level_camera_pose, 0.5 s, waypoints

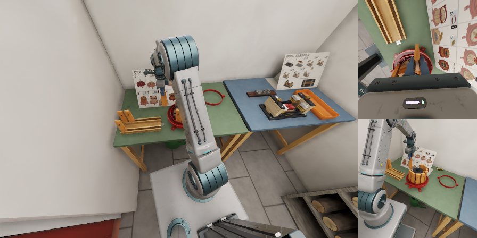R -107 538 627, 0 100 1, 5 -1 100, 13. Base. Camera 762, 0 80 60, 100 0 0
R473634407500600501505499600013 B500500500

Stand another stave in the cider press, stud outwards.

R493634412501600501443500582000
